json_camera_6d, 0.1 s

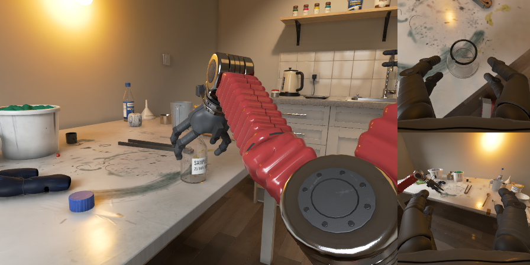R 608 -226 816, -99 3 15, 14 -22 97, 126, tips 18 -74 147, 18 74 147, -18 74 147, -18 -74 147. L -4 38 684, -27 63 73, 92 -7 39, 88, tips 18 52 146, 18 -52 146, -18 -52 146, -18 51 146. Camera 260, 1 -98 -19
{"right": {"position": [0.608, -0.226, 0.816], "rotation": [-0.062, -0.975, -0.213, 0.139, -0.219, 0.966], "gripper": 0.126, "thumb": [0.018, -0.074, 0.147], "index": [0.018, 0.074, 0.147], "middle": [-0.018, 0.074, 0.147], "ring": [-0.018, -0.074, 0.147]}, "left": {"position": [-0.004, 0.038, 0.684], "rotation": [-0.297, -0.771, 0.563, 0.917, -0.067, 0.393], "gripper": 0.088, "thumb": [0.018, 0.052, 0.146], "index": [0.018, -0.052, 0.146], "middle": [-0.018, -0.052, 0.146], "ring": [-0.018, 0.051, 0.146]}}

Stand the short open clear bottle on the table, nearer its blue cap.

{"right": {"position": [0.608, -0.226, 0.816], "rotation": [-0.061, -0.975, -0.214, 0.138, -0.220, 0.966], "gripper": 0.126, "thumb": [0.018, -0.074, 0.147], "index": [0.018, 0.074, 0.147], "middle": [-0.018, 0.074, 0.147], "ring": [-0.018, -0.074, 0.147]}, "left": {"position": [-0.010, 0.049, 0.698], "rotation": [-0.297, -0.774, 0.560, 0.917, -0.067, 0.393], "gripper": 0.088, "thumb": [0.018, 0.052, 0.146], "index": [0.018, -0.052, 0.146], "middle": [-0.018, -0.052, 0.146], "ring": [-0.018, 0.052, 0.146]}}
